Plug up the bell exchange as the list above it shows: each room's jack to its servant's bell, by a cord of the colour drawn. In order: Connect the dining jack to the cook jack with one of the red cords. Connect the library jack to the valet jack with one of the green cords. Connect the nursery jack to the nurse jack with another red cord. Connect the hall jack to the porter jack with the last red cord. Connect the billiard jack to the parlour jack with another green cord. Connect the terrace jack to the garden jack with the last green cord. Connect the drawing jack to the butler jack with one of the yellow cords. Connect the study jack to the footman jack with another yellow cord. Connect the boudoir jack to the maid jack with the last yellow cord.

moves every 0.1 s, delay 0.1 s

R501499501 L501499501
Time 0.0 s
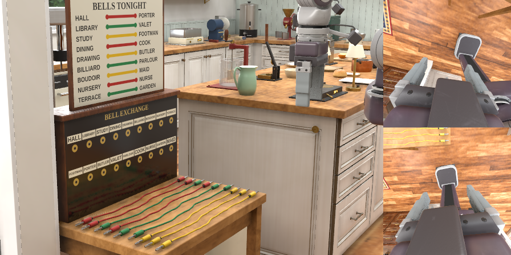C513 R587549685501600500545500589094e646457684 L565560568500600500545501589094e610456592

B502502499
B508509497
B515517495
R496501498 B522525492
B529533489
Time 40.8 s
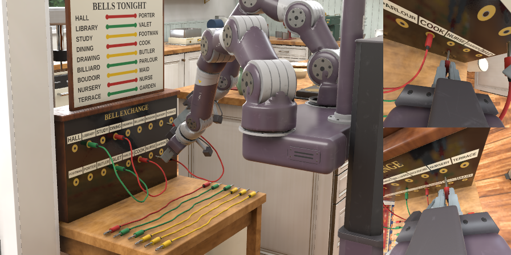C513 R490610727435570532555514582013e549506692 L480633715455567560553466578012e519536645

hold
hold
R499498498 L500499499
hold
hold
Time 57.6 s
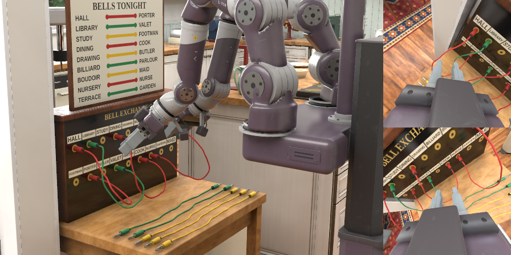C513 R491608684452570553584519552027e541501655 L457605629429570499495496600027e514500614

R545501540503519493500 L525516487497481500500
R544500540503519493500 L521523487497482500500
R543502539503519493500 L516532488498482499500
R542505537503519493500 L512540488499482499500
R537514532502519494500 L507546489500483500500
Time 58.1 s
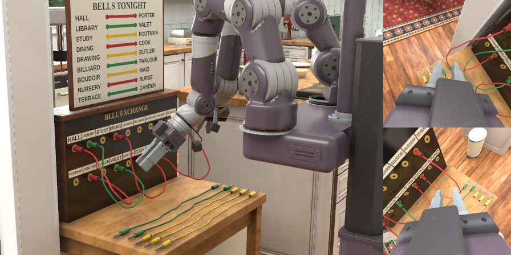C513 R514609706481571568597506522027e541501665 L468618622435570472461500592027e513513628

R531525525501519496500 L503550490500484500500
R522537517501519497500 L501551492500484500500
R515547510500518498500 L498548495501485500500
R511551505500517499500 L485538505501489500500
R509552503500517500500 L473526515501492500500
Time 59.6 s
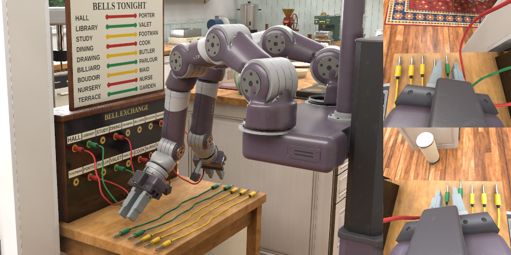C513 R523653723527570566593500463027e524544679 L456651626449570451431500572026e500545637

hold
R501499500
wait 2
R498510501 L498510501
R495520501 L495520503501500500500
R496521501499500501500 L495521503
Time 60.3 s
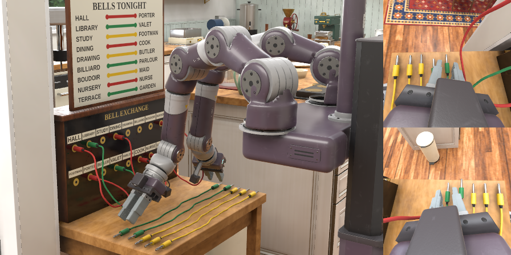C513 R522657724527570566593500462027e524549679 L455655627449571451431500572026e499550637

R499517500 L498518501
R501510499 L501510500
hold
hold
R501500499500500500473 L501499499500500500473
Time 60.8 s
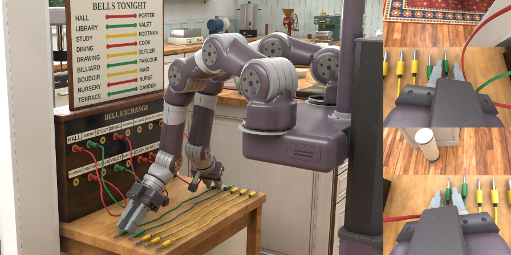C513 R522662724526571565593500462027e524554680 L454660627449571451431500572026e499555637

hold
R498500500
hold
L500499500
hold
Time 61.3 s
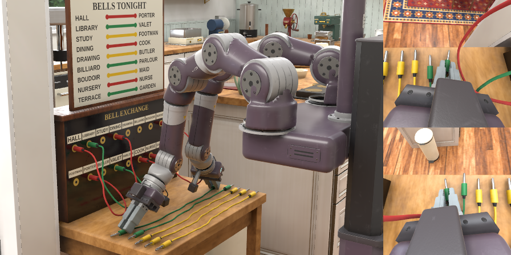C513 R522662723527571565593500462013e523554679 L454660627449571451431500572013e499555637

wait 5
L500500499
hold
hold
R505488497 L506487496
R512477492 L513476491
R525475482 L526476482
R536479474 L538482473
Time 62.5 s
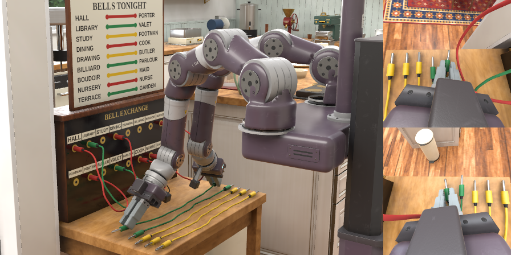C513 R524657722526571565593500463013e524548679 L456656626449571452431499572013e500549637

R538478471500498499500 L542481472499502500500
R533473474500495499500 L537476476499505500500
R517462484500491499500 L523464488500509500500
R501452493500487499500 L507453500500513500500
R492448499501485500500 L498449508499515500500
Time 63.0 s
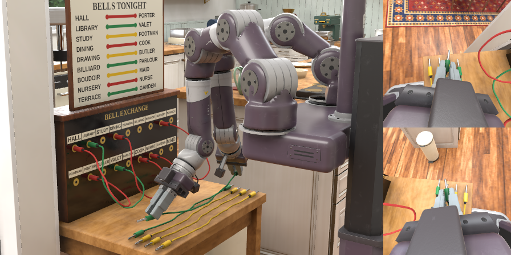C513 R539640709518572567596500474013e529526669 L475640615443571458440499580013e511527634

R487448502501484500500 L494449512499516500500
R484450502501484500500 L493451515500517500500
R482455500501483500500 L494455518501517501500
R477463498501482501500 L497465521502517501500
R473471497501482501500 L500475525503518502500
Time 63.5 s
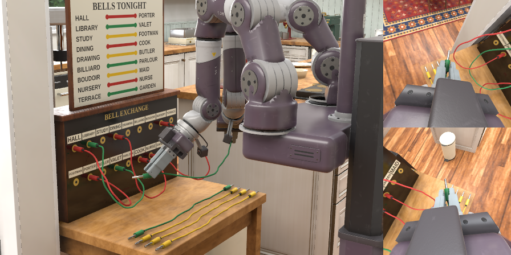C513 R530614709495571570600501505013e542502666 L472614623433571479468498595013e519504623

R470480496500482502500 L502485527505518502500
R468487494500482503500 L504492529506518501500
R468492492499482503500 L505497530507518500500
R466493491499481503500 L506499531508518500500
R467493492499482503500 L507499530507517499500
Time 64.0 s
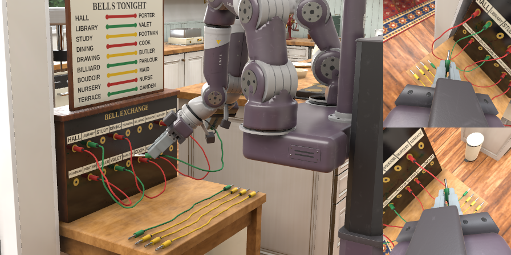C513 R513606706470571564592505538013e546497666 L474608638429570509501488599013e523501619

R467493492499482503500 L508499530507518498500
R466494491498481503500 L508499531508518498500
R466494491498481503500 L508499531508518498500
R467493491498481503500 L507500532507518497500
R466495491498482503500 L505503533507518497500
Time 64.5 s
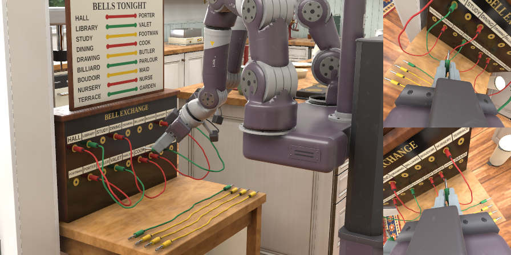C513 R494603702447570548574510567013e547497669 L477608655439568540532475591013e522503616

R463503496498484502500 L500510537506517497500
R460512501498486501500 L494518542506515497500
R467517505498491501500 L487526541504510497500
R478516506499496501500 L481531536502505498500
R490509504 L479533533
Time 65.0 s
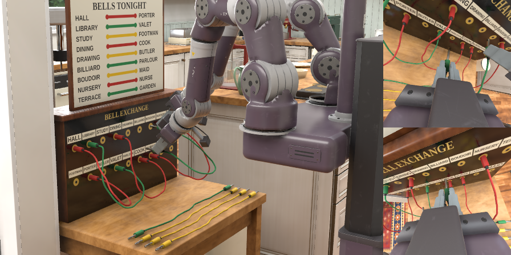C513 R475608702436570532556514582013e540506675 L473618676454567559551466579013e513517624

L479532529501501500500
L483526523
L487519517
R501500499 L493510508
L498503502
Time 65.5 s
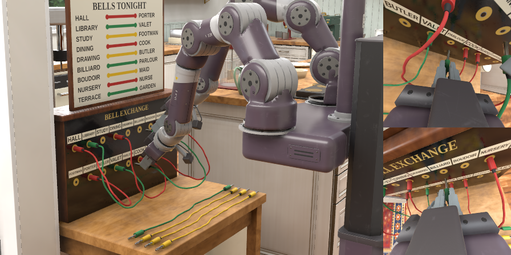C513 R473610703436570531556514582013e540507675 L464632690456567560553466578013e507531631

hold
hold
R495498502501500502500 L495498504500500501500
R488498505502499503500 L490498509501500502500
R487499507502499502500 L488499510
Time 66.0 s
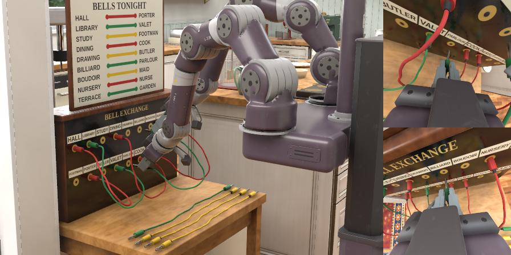C513 R472610704435569532555514582013e539508676 L462633692455566560553466577013e506534632

R488499508 L488498509
R488498508 L488498508
R487498509 L487499509
R487498508 L486499510
R486498509 L486499509
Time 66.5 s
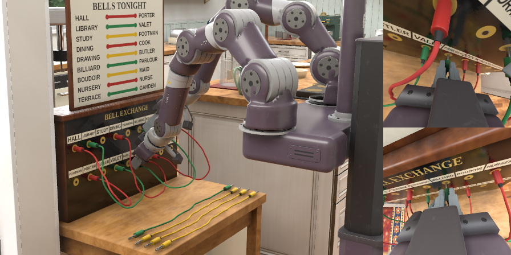C513 R465610708434569532554514583013e537512678 L456633696455566560553466577013e503537633

R485498510501500502500 L483498511
R483498511 L483499512
L487499509
hold
hold
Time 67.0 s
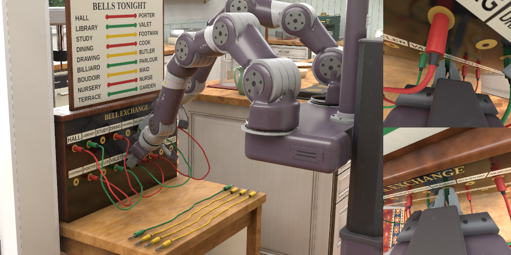C513 R462610710434568532554514583013e535513679 L453633698456567560553466577013e502538633

hold
hold
hold
hold
R497498502 L495499503
R501498499501500502514 L500499500502499503514
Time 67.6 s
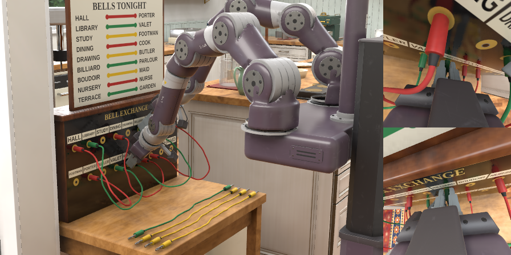C513 R462610710434568532554514583013e536513679 L453633698456567560553466577013e502538633

L501499499
R503500498500500500500 L501499499
L503498498500500500500
R503497498 L503496497
R511489495500501500500 L507490491
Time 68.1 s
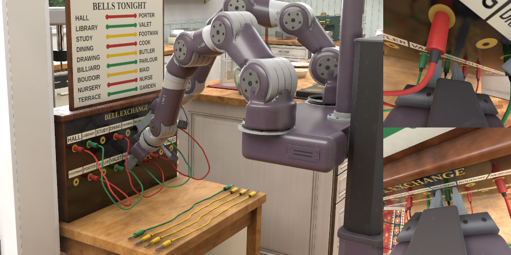C513 R462610710433567532554514583027e536512679 L453633698454565560553466577027e503537633

R521482491500502500500 L513482483
R534479490501506499500 L520472475
R544481492501511499500 L524466470
R544490498501515498500 L525465468
R540500504502517497500 L523467468
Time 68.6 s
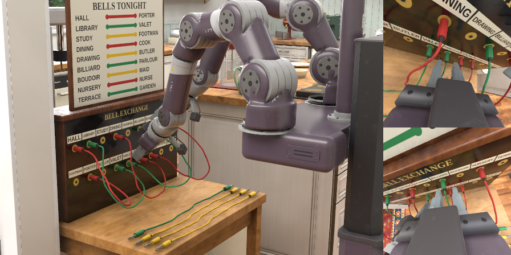C513 R478601706438567540564513576027e545500673 L463620686454565561554466577027e509519625

R536506507502518497500 L520470466499497501500
R537507507501519497500 L517473462497493501500
R538506507501519497500 L511482461495488502500
R538506506501519497500 L506491462494485503500
R538506506501520496500 L501497465494483503500
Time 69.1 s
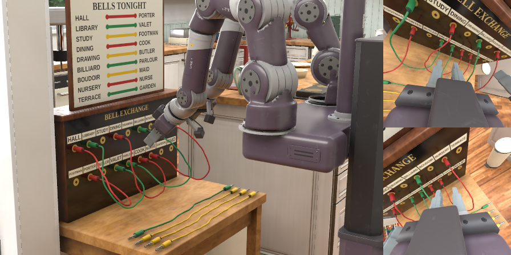C513 R498604710458569559586508551027e545499669 L471607666445566551544470585027e519504615

R538506506500520496500 L498500467493482502500
R537508506500519497500 L498502466493482502500
R536510506500519497500 L499501467493483502500
R535516506500519497500 L499501466492482501500
R530523506500519497500 L499500467493482501500
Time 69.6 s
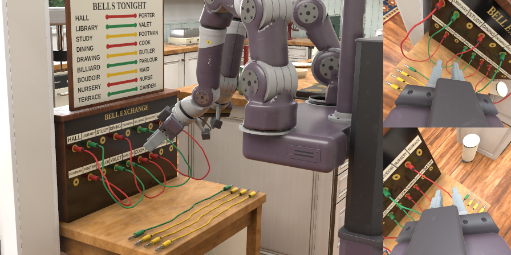C513 R516608713482571569598503522027e544500669 L470607650432568527518481596027e521502617

R526533507500519498500 L499501467493482500500
R521542507500518499500 L498502467493482500500
R516548506500517499500 L499504468493482500500
R513550506500516500500 L500508470493482499500
R512551505500515501500 L501515473494482499500
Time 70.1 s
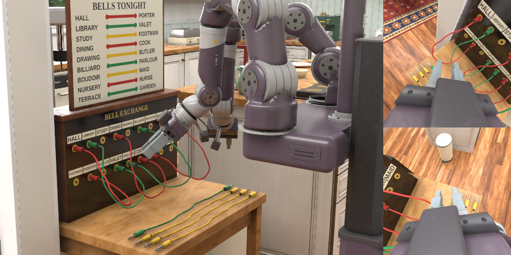C513 R529630717512571570599500484027e530524674 L469609631429570492483494598027e519502621

R511549505500514501500 L502523477496482499500
R509540504499511501500 L503533483497482499500
R507530503499509501500 L504543487498482500500
R504515501 L504548491499484500500
R501504500500501500500 L504549494500485500500
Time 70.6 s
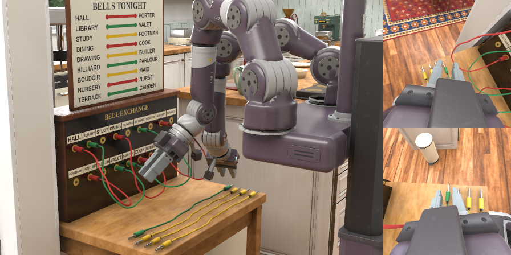C513 R534652720527571566593500462027e526543679 L470627622438570465451500587027e512522633

L503550496501485500500
L499547499501486500500
L492533504501490500500
R501499499 L487516509501495500500
L491506507501498500500
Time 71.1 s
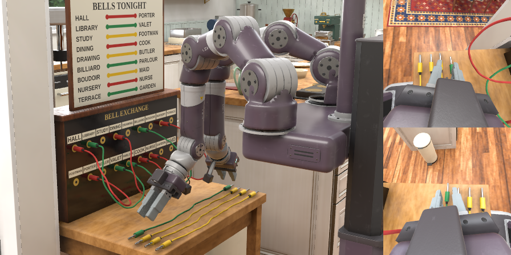C513 R533653720527571566593500462027e526543679 L467650622448570451431500573027e505543639

hold
hold
hold
R497509501 L497510502
R494519503 L494520503
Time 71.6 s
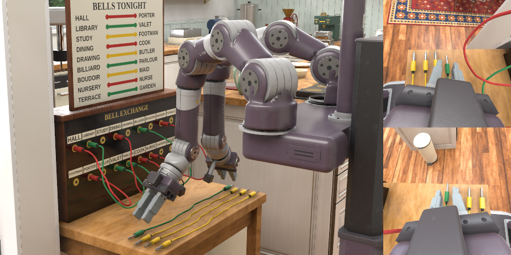C513 R534653720527571566593500462027e526543678 L466651623449570451431500572027e505544639

R496521502 L496522502501501499500
R499518500 L499518501
R500510499 L501510499
hold
L501500500500500500500
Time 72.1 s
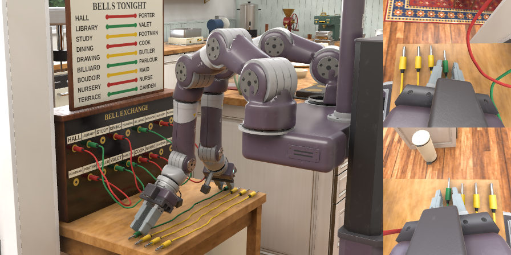C513 R532662721527570566593500462027e525552679 L464660624449571452431500572027e504553639

R501500500499500500473 L500499500500500500473
L500499500
R499500500500500501500
hold
hold
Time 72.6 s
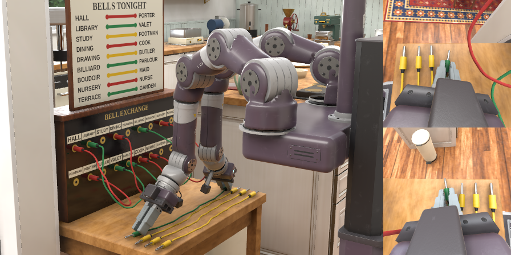C513 R532662721527571565593500462013e525552679 L464660625449571452431500572012e504553639

hold
R505487496 L505487496
R511475490 L512475491
R519470478500499500500 L525473483
R524469470501498500500 L533474477499501501500
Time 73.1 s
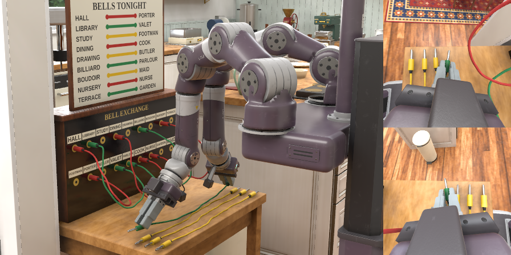C513 R536653716525571565593501463013e526543676 L470653621449572452431499573012e506544639

R516461476501493499500 L524466483499507500500
R503452487500488499500 L511455493499512500500
R493449495500486499500 L500450501499514500500
R488447501501484499500 L493448507499515500500
R485447504501483499500 L491449511500516500500
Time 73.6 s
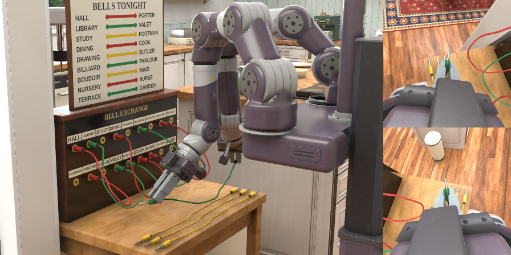C513 R536629709510571570599500485013e533518668 L475629618440571464449500586012e514520632

R484449505501483500500 L492450514500517501500
R485458507501483501500 L497457521501517501500e519463476
R484468510501482501500 L503466529502517501500
R483476514501481502500 L510478539504518502500
R483483516500482503500 L516490547506517502500
